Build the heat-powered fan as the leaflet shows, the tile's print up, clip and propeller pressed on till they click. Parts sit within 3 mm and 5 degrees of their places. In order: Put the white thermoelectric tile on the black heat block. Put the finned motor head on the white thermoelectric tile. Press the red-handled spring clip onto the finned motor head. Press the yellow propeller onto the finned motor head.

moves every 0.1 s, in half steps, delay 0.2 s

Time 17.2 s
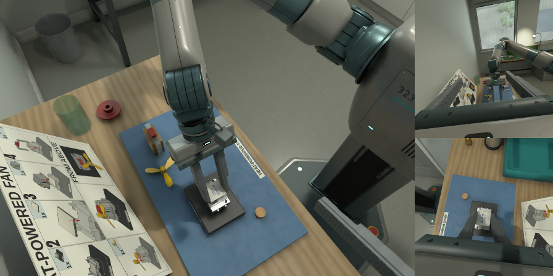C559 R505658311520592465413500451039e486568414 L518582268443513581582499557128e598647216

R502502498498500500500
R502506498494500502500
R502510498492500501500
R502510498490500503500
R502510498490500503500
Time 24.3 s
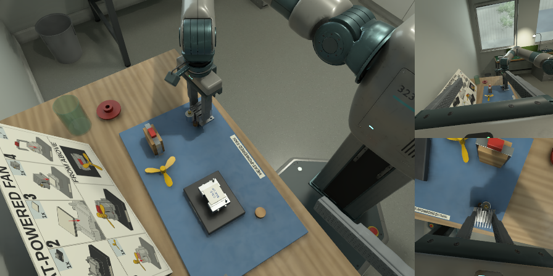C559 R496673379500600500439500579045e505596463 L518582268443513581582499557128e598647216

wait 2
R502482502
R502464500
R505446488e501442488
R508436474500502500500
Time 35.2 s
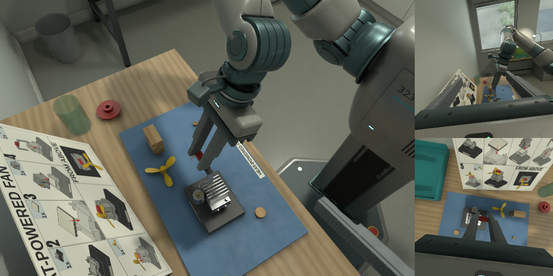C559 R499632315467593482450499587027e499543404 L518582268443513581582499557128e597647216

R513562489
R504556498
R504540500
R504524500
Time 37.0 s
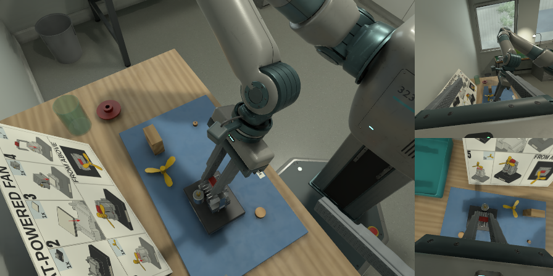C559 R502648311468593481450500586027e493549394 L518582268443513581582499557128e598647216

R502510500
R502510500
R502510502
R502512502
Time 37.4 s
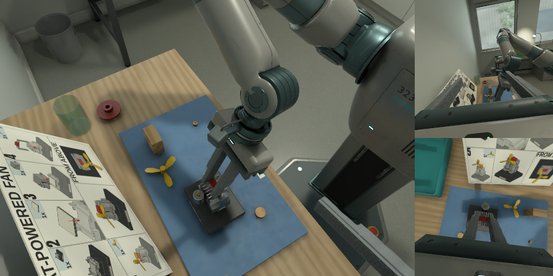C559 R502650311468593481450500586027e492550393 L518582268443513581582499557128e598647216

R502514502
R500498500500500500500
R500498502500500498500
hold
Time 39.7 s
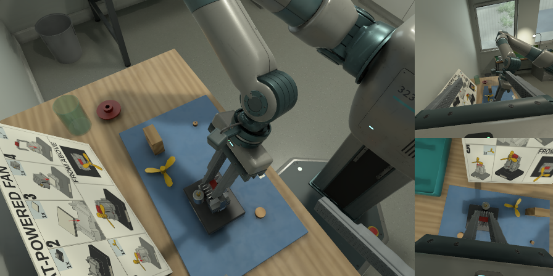C559 R503652311468593481450501587027e489554393 L518582268443513581582499557128e598647216

R502518500
R502520500
R502522502
hold
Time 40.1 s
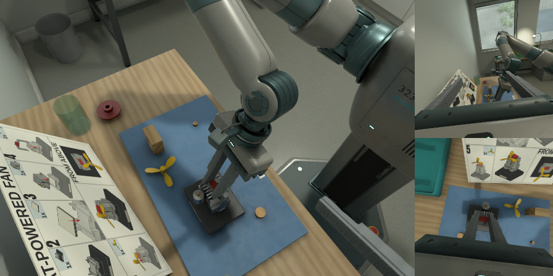C559 R503652311467593481450500587027e489555392 L518582269443513581582499557128e598647216

R504518500
R504514500
R504510500
R504506500
R504500500
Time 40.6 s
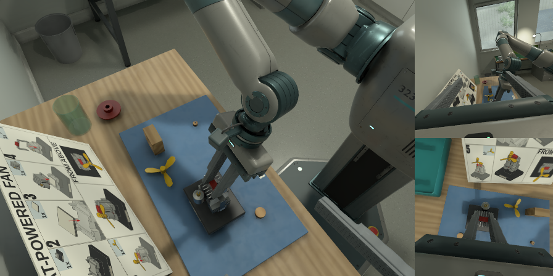C559 R503652311467593481450500587027e489554392 L518582268443513581582499557128e598647216

R504496500
R504494500
R504492500
R504492500500500498500
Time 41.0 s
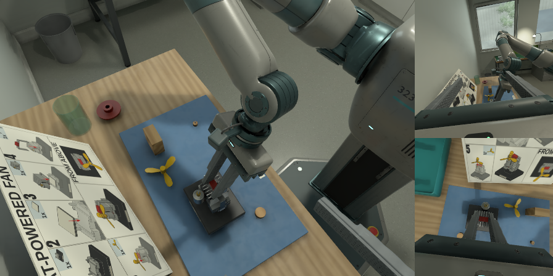C559 R503652311468593481450500587027e489554392 L518582268443513581582499557128e598647216

hold
hold
R504498500500500500500
hold
hold
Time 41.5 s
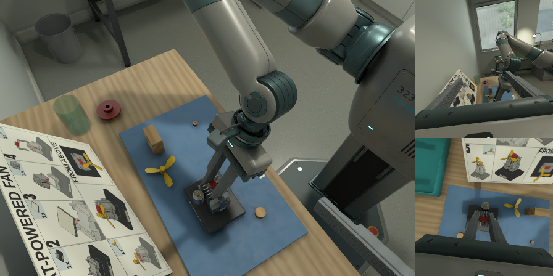C559 R503652311468593481450500587027e489554393 L518582268443513581582499557128e598647216

hold
R502498500500500500500
hold
hold
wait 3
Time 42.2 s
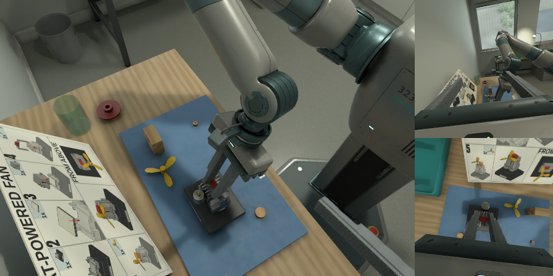C559 R503652311468593481450500587027e489554392 L518582268443513581582499557128e598647216

hold
hold
R502498500500500500523
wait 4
R504486502
R504468500500500498500
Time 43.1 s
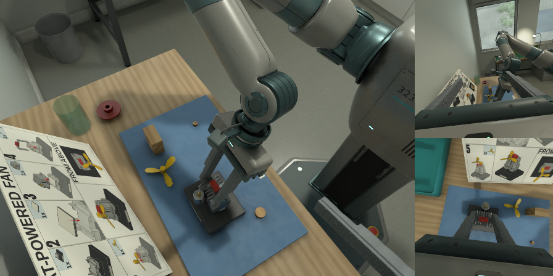C559 R503652311468593481450500587050e489554392 L518582268443513581582499557128e598647216

R500452502
R494444506
R471454520500496500500
R443476539500492500500e491532582
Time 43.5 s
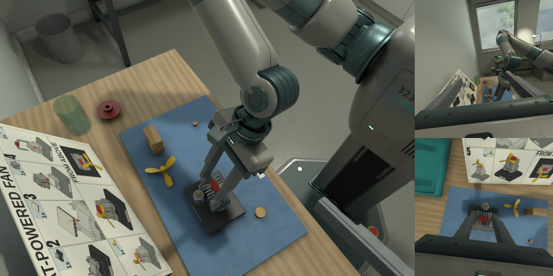C559 R502646311469593481450501587050e491551396 L518582268443513581582499557128e598647216

R414500557500490500500e481562605
R397518570500488500490e481580617
R391534573500488502500e485590613
R395548572500488502500e488594603
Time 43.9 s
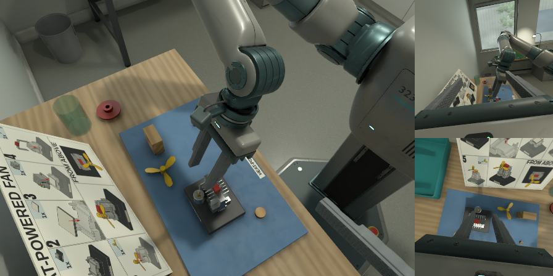C559 R490644319470593480446501584039e489559412 L518582268443513581582499557128e598647216

R408570562500490502500
R427590550500492502500
R452592535502494502500
R475576520
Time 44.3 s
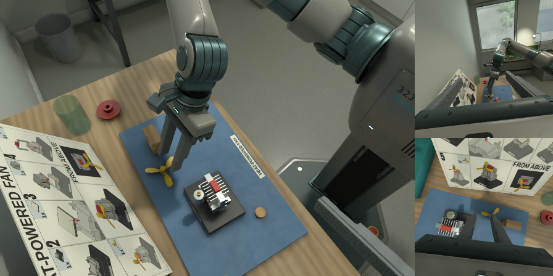C559 R474655330471593477441501580040e488574428 L518582269443513581582499557128e598647216

R491548509
R500524502
hold
hold
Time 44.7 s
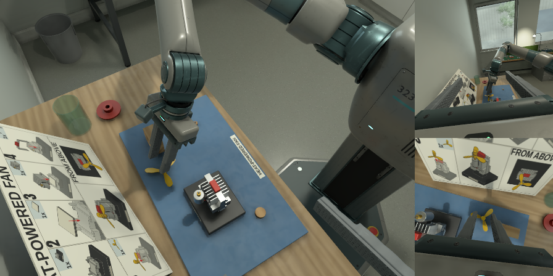C559 R470665332471593478439500579040e486579429 L518582268443513581582499557128e598647216

hold
R502500500
R502514500498498502500
R502528500
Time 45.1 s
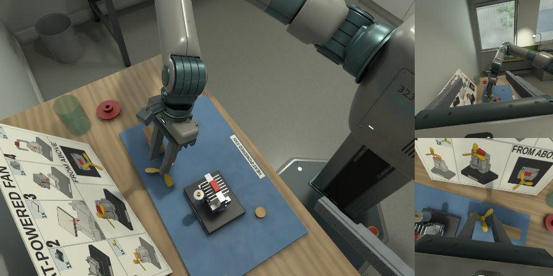C559 R470666332471593478439500579040e486579429 L518582268443513581582499557128e598647216

R502538500
R502540500
R502532500e493498482
R502520498e497488482
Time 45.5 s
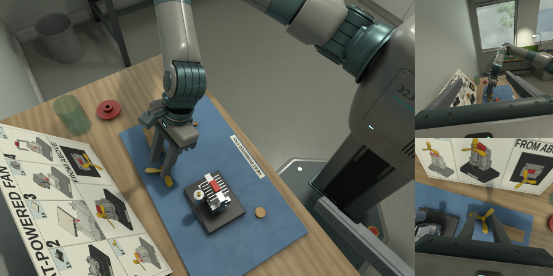C559 R470672332471593477439500579040e485582429 L518582268443513581582499557128e598647216

R502510500
hold
hold
R502498500500500500460
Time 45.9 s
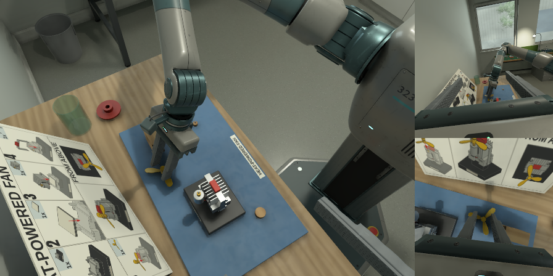C559 R470674332471593476439501579040e485581427 L518582268443513581582499557128e598647216

hold
hold
hold
hold
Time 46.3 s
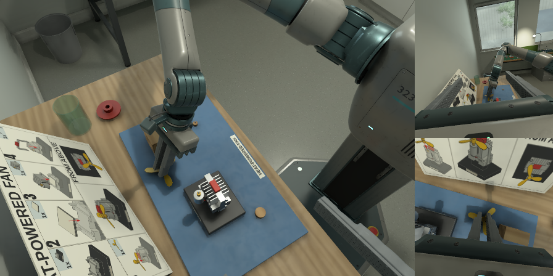C559 R470674332471593476439501579014e485581427 L518582268443513581582499557128e598647216

hold
R504480500
R504460500
R506422496
R508392493
R517372483
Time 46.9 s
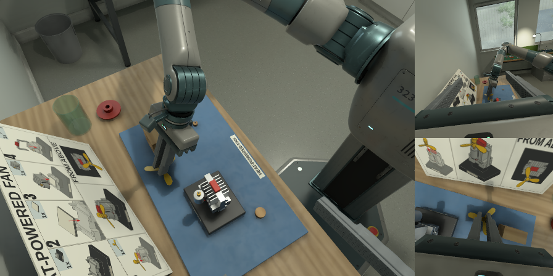C559 R470667332471593476439501579014e486578429 L518582268443513581582499557128e598647216

R528366474e521434483
R545374455502498500500e516424461
R560386438502496500500
R575410421
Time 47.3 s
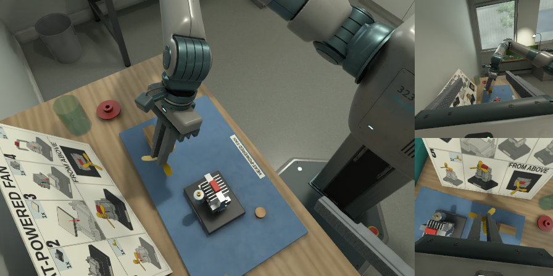C559 R474648328470593476438501579014e490568427 L518582268443513581582499557128e598647216

R584434409500496500500
R590466405500494500500e509432388
R584494411498494500500
R562518434
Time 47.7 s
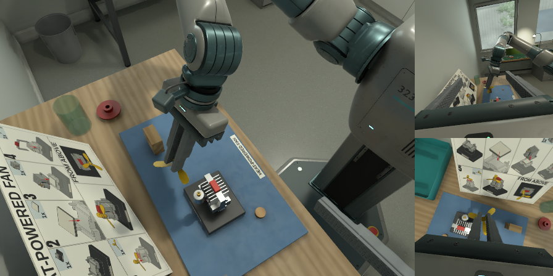C559 R486636314471593477437499577014e493553412 L518582268443513581582499557128e598647216

R539532460
R519530483
R508522495
R504512500
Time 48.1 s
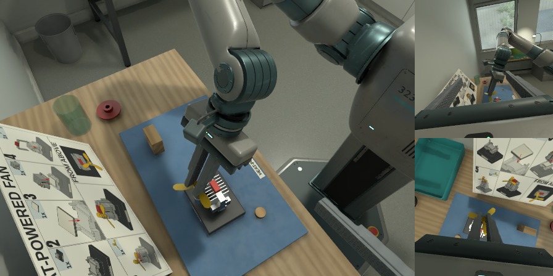C559 R494640305471593476435500576014e493549400 L518582268443513581582499557128e598647216

hold
hold
hold
hold
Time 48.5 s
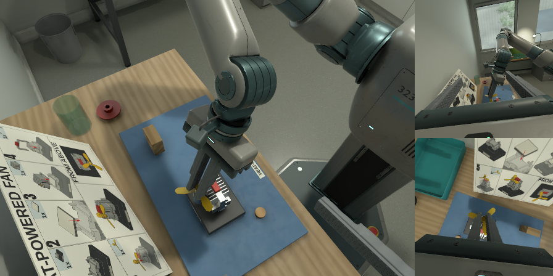C559 R494641305471593475435500576014e492550399 L518582268443513581582499557128e598647216

R502502504
R502504506500500498500
R502508506
R502510502
R502510500
R502510500
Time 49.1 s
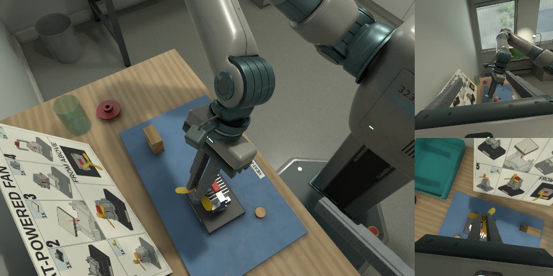C559 R494643306472593475435501576014e492551400 L518582268443513581582499557128e598647216

R502510500
R502510502
R502510500
R502510500
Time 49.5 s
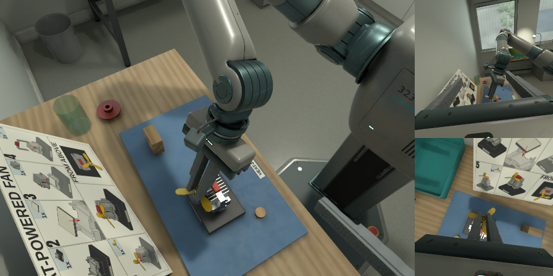C559 R494645306472593475435501576014e491552399 L518582268443513581582499557128e598647216

hold
hold
hold
R502504500
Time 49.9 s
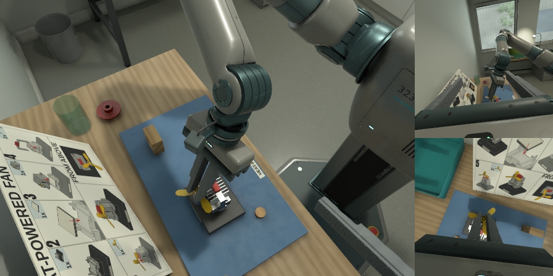C559 R494646306472593475435501576014e491552398 L518582268443513581582499557128e598647216

R502508500
R502512500
R502516500
R502518500
R502520502
R504520502
hold
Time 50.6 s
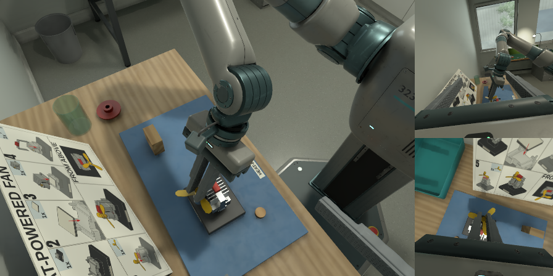C559 R494646306471592475435501576014e491552398 L518582269443513581582499557128e598647216

R504518502
R504514502
R504508502
R504504502
R504500502
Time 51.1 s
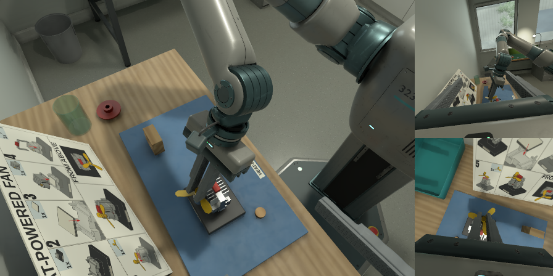C559 R494646306471592475435501576014e491552398 L518582268443513581582499557128e598647216

R504496502e496506498
R504494502e496506498
Re496506500
hold
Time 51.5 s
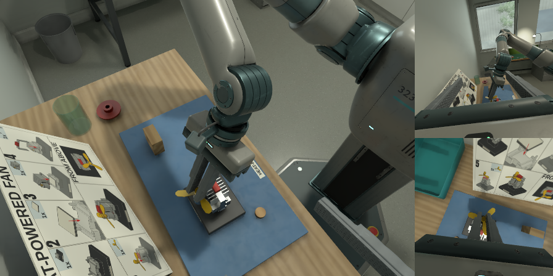C559 R494646306472593475435501576014e491552398 L518582268443513581582499557128e598647216

hold
hold
R502494500500500500526
hold
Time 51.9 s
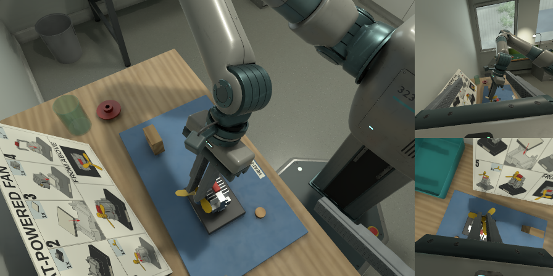C559 R494646306472593475435501576014e491553399 L518582268443513581582499557128e598647216

hold
hold
R502492500
R504478500
